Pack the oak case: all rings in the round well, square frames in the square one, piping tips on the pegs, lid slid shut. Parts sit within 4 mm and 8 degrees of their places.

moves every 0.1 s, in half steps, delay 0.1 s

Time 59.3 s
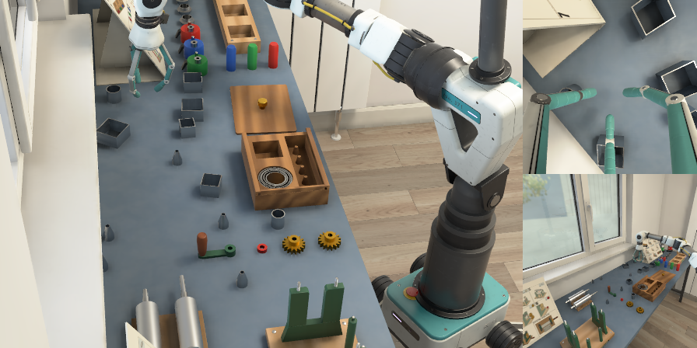C540 R434804699489599509556513418050t500468700i527516699m473516699e524743728

hold
hold
R505494496
hold
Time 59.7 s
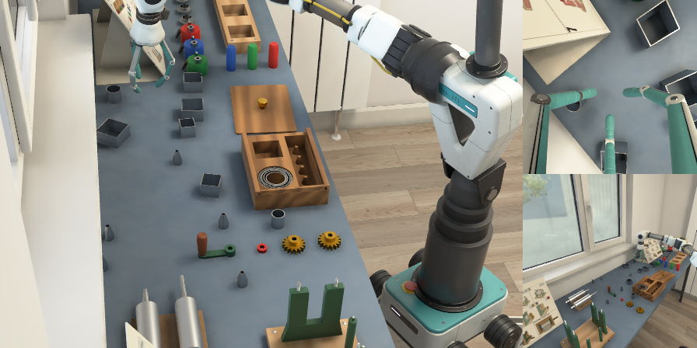C540 R434803699489599510556514419050t500468700i527516699m473516699e524743730

hold
hold
hold
hold
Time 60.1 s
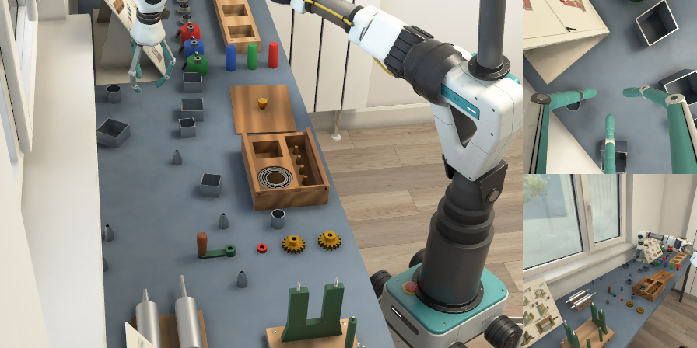C540 R434803700489599509556514418050t500468700i527516699m473516699e523743730

hold
hold
R485488504
R460482511
R424486516
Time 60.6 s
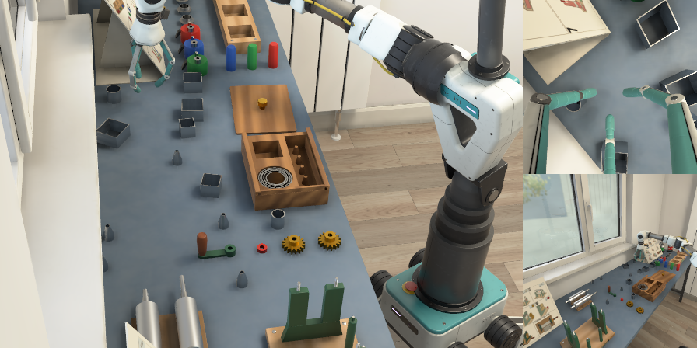C540 R433803700489599509556514418050t500468700i527516699m473516699e522742729

R401500520
R400514521
R417518519499500502500
R449514512
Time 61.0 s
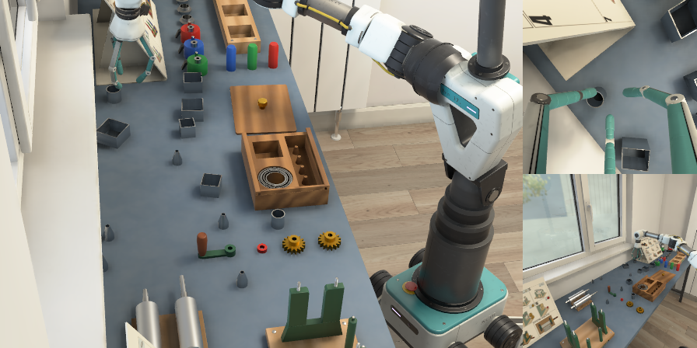C540 R418803704490599509556513418050t500468700i527516699m473516699e513740712

hold
hold
hold
hold
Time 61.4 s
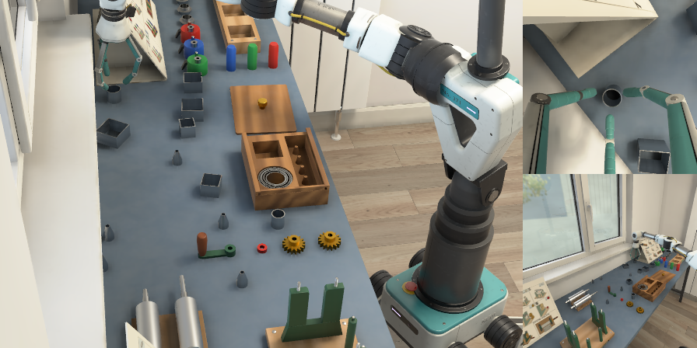C540 R413805705490599508556513418050t500468700i527516699m473516699e510740708

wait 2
R507496500
hold
R508496499
hold
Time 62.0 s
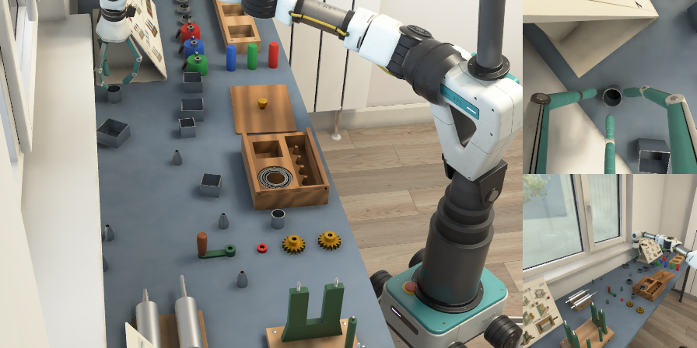C540 R413805705489599508556513418050t500468700i527516699m473516699e511740708

hold
hold
R506516499
R507534498502502501500
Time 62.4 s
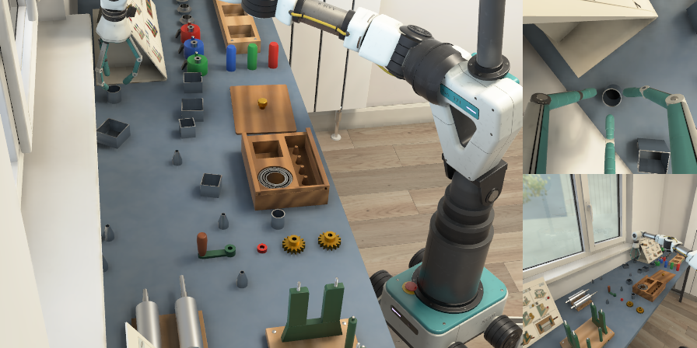C540 R413805705489599508556513418050t500468700i527516699m473516699e511740708

R507542498
R504534498t500503500i499499501m502499501e493510490
R506520499t500504499i496498500m504498500
R504510498t500502500i499499500m501499500
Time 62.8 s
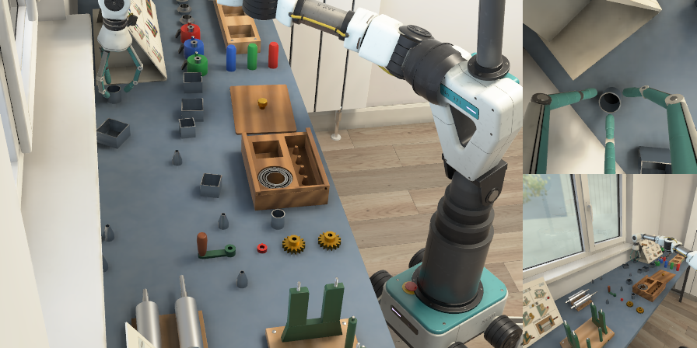C540 R413812705489599509556514418046t500471699i526515699m475515700e511742709

R506504499
R506502499
hold
Rt500503500i498499500m502499500
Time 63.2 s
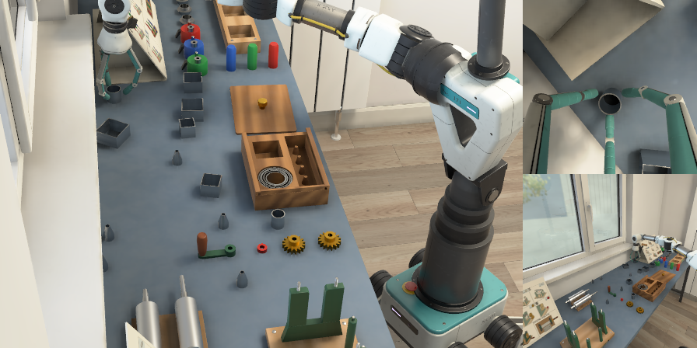C540 R413813704489599509556514418046t500471700i526515699m474515699e511742710

Rt500505500i496498500m504498500
Rt500505500m504498500
Rt500504500i496498500m504498500
Rt500502499
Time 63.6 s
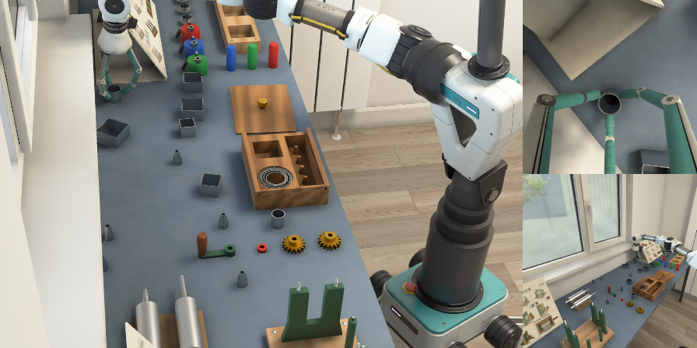C540 R413813704489599509556514418037t500476700i522513699m478513699e511742710

Rt500506498i493496498m508496498
R507492498t500507498i492495497m508495497
R511468495t500507498i491495497m509494497
R519440487t500507498
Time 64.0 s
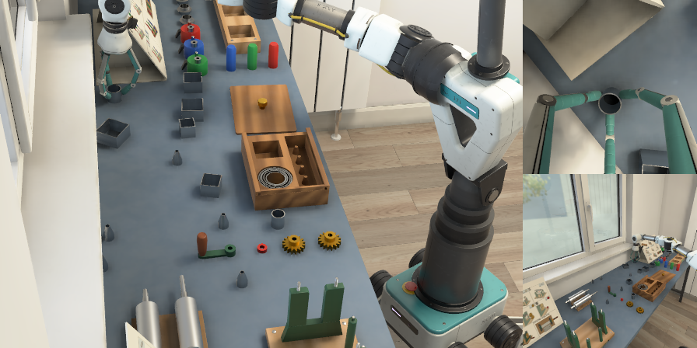C540 R413812704489599509556514418034t500478699i521512699m479512699e511741710

R542416469500498500500m509495497
R566410447498496499500i491494497m510495497
R590426427497494500500t500508498i489493497m511494497
R606448416496492499500t500509498i488493496m512493496
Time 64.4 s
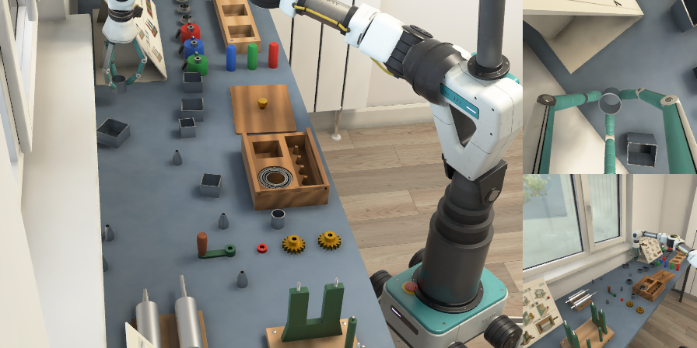C540 R421799697489599508557514419033t500478699i521512699m480512699e516735717

R613472409496488499500t500510498i487492496m513492496
R615484406494486498500e531518552
R617492404494486498500
R617494404494484498500
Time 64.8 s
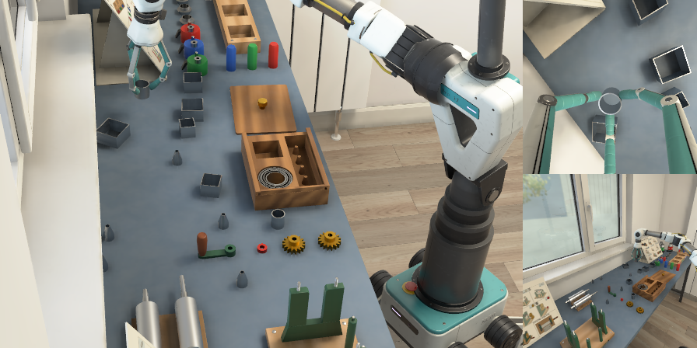C540 R439796683488599505562512423033t500478699i520512699m480512699e523736727

R617494404494484498500
R617494404494484498500
R617494404493484500500
R617494404493484500500e506514512
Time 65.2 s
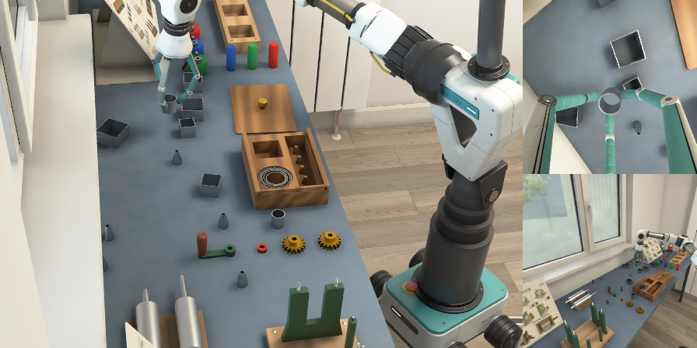C540 R457796667487599501569510428033t500478699i520512699m480512699e526738732

R615494406493482500500
R615494406493482500500
R614494405493482500500
R615492403493484500500
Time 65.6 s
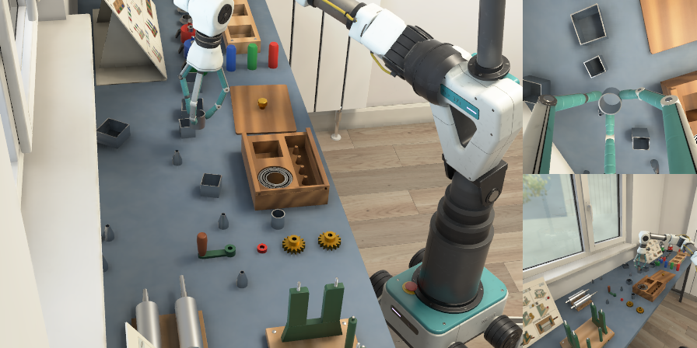C540 R476795652487599497576508435033t500478699i520512699m480512699e526738732

R615494403493484500500
R615496406494484501500e484478474
R615496406494484501500e480476466
R615494406494486501500
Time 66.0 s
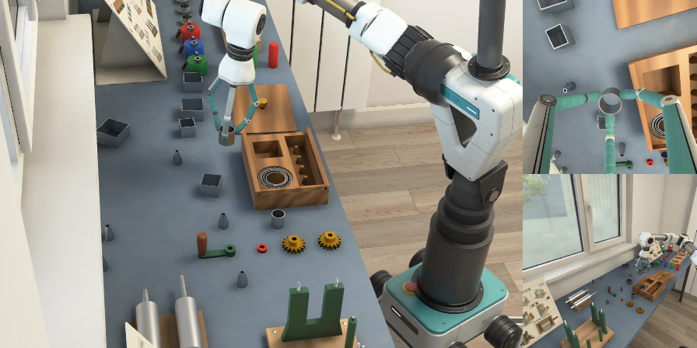C540 R494795636486599492581507442033t500478699i520512699m480512699e524733727

R615496403494488501500
R613500406494488501500
R600506417e476460438
R584512432e478470445
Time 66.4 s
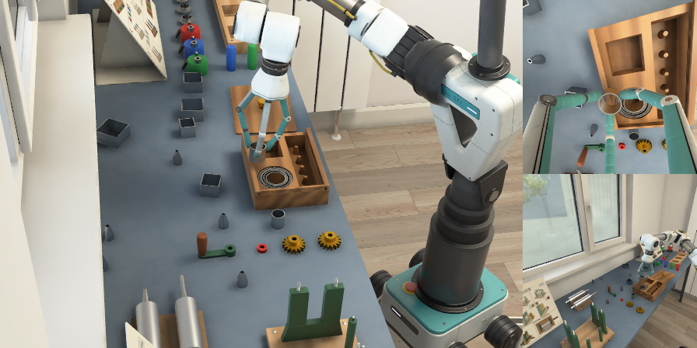C540 R512795621486598489585507447033t500478699i520512699m480512699e520725717

R553510457e483490465
R528506478e492500484
Re499504502
hold
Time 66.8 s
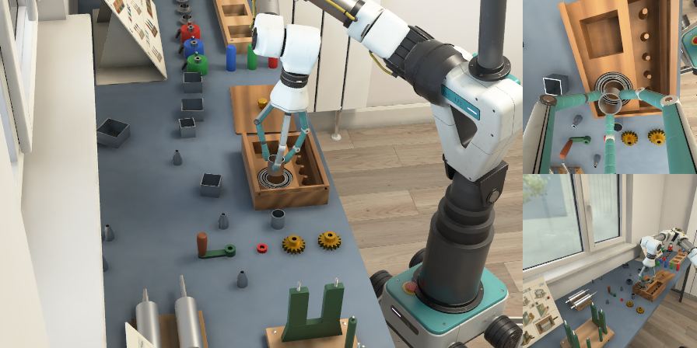C540 R518797615486598489585506447033t500478699i520512699m480512699e518722711

hold
hold
R504510501498500499500
R505520504497500500500
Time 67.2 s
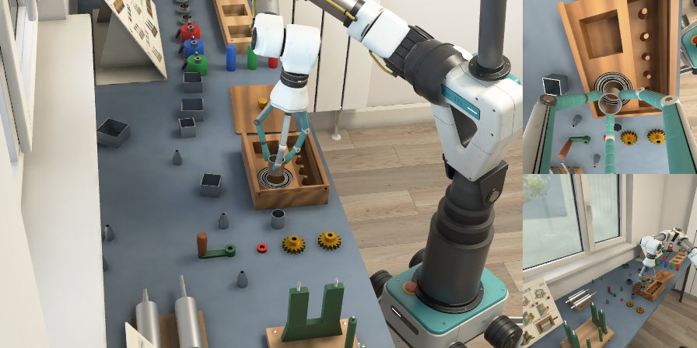C540 R518797615486598488585506448033t500478699i520512699m480512699e518722712

R505524504
R503520502
R504512501
R504510501
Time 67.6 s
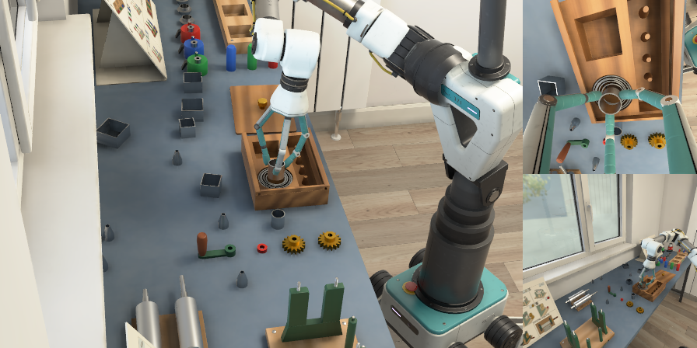C540 R519801616486598487585505447033t500478699i520512699m480512699e518724713

R505508504
R503510502503500500500
R502514497510500500500
R501516491518500499500
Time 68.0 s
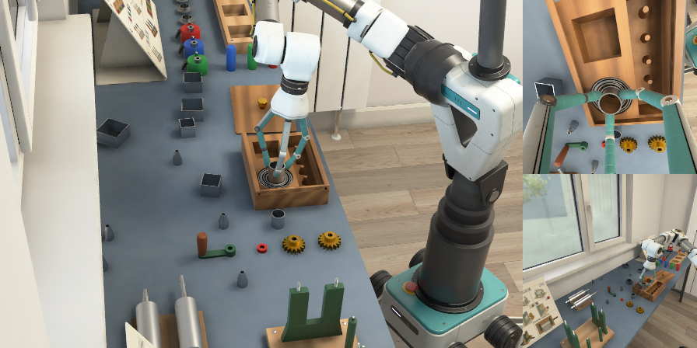C540 R519803616486598488585506448033t500478699i520512699m480512699e517724712

R498516486524500498500
R495512484524500498500e478482432
R497508488518500499500
R500506493t500507498i490494497m510494497
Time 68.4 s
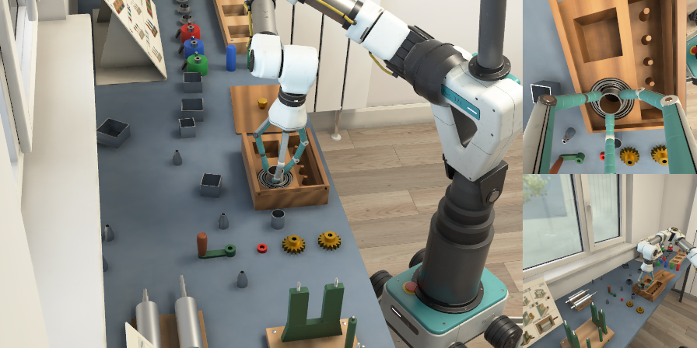C540 R518806615488599501585511449033t500478699i520512699m480512699e514720701

Rt500502499i497498499m503498499
Rt500499500i501500500m499500500
Rt500499500i501501500m499501500
Rt500499500i502501500m499501500
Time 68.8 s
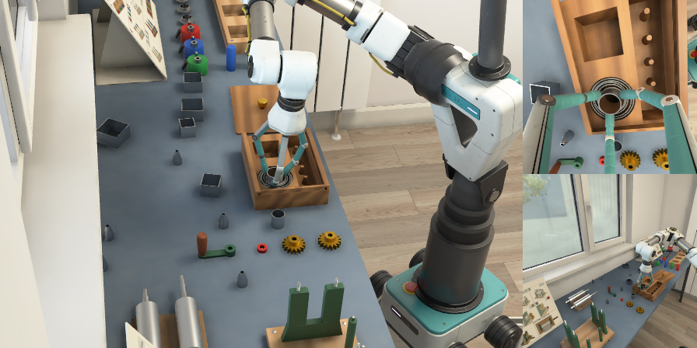C540 R518806615488599503585512449036t500477699i521512699m478513699e514720699

Rt500498500i503502500m499501500
Rm499501500
Ri503502501
Ri503502501
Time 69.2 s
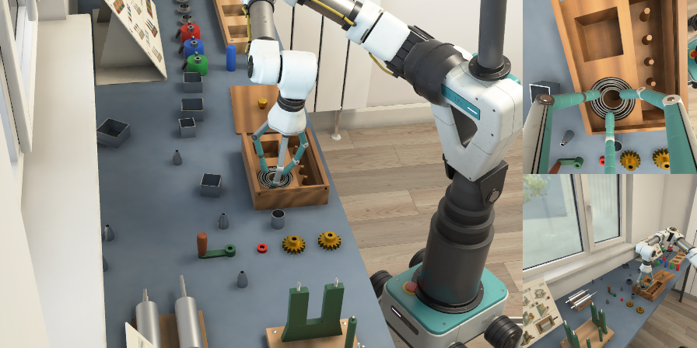C540 R518806615488599503585512449039t500475699i522513698m477514699e514720699

Ri503502501
Ri503502501
Ri503502501
Ri503502501
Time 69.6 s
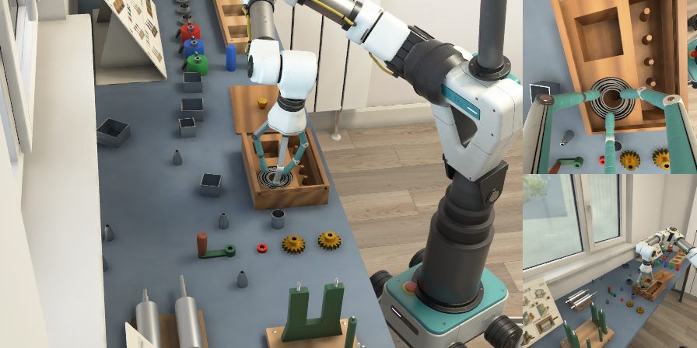C540 R518806615488599503585512449040t500475699i523513699m477514699e514720699

Ri503502501
hold
R502488497i503502501
R502470487500498497500
R503460462499496494500i503502501
R504462426497492490500t500499500i499499500e489486440
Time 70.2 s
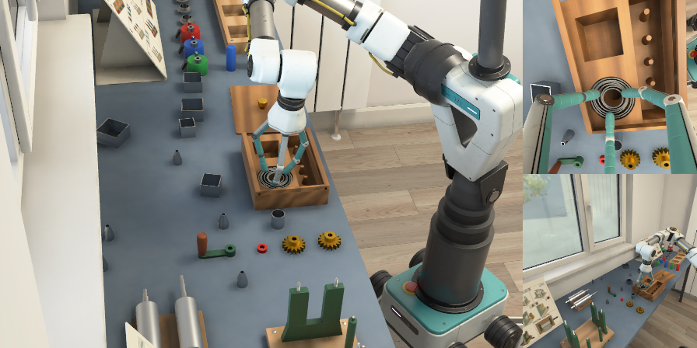C540 R518804614488599503585511449042t500475699i526515700m477514699e514718698

R505476395498490486500t500498500i498498500e479492413
R506492376497488483500e476500391
R509506383496488485500e478508398
R507520406495490489500m499500500e483514418
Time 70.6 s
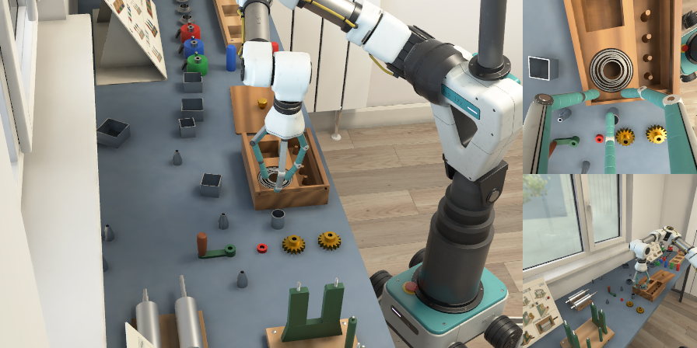C540 R519801598496600502589504454042t500473699i524514700m477514699e511717682

R508524439e488516449
R504518468e492516474
R504508488498498499500
R502500497
